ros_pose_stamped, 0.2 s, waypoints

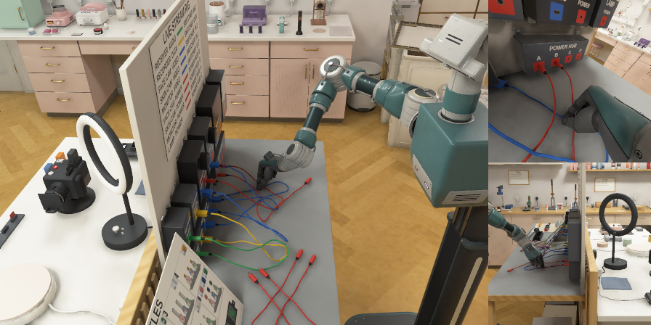R 517 -298 16, 37 14 -92, 40 -92 2, 0, tips 16 40 126, 17 51 125, 6 44 73, -9 40 64, -22 39 58. Base. Camera 576 896 972, 0 -81 -58, -100 3 -3
pose: {position: {x: 0.5169, y: -0.2979, z: 0.0156}, orientation: {x: -0.959, y: -0.201, z: -0.198, w: 0.031}}
gripper: {position: 0.0000}
thumb: {thumb_x: 0.0164, thumb_y: 0.0401, thumb_z: 0.1256}
index: {index_x: 0.0170, index_y: 0.0506, index_z: 0.1254}
middle: {middle_x: 0.0064, middle_y: 0.0436, middle_z: 0.0729}
ring: {ring_x: -0.0095, ring_y: 0.0399, ring_z: 0.0643}
little: {little_x: -0.0215, little_y: 0.0392, little_z: 0.0578}
base: {forward: 0.0000, left: 0.0000, turn_left: 0.000}

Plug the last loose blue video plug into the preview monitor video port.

pose: {position: {x: 0.5169, y: -0.2996, z: 0.0173}, orientation: {x: -0.959, y: -0.200, z: -0.196, w: 0.029}}
thumb: {thumb_x: 0.0161, thumb_y: 0.0572, thumb_z: 0.1203}
index: {index_x: 0.0188, index_y: 0.0366, index_z: 0.1197}
middle: {middle_x: 0.0064, middle_y: 0.0435, middle_z: 0.0701}
ring: {ring_x: -0.0095, ring_y: 0.0399, ring_z: 0.0614}
little: {little_x: -0.0209, little_y: 0.0391, little_z: 0.0566}
base: {forward: 0.0001, left: -0.0001, turn_left: 0.000}
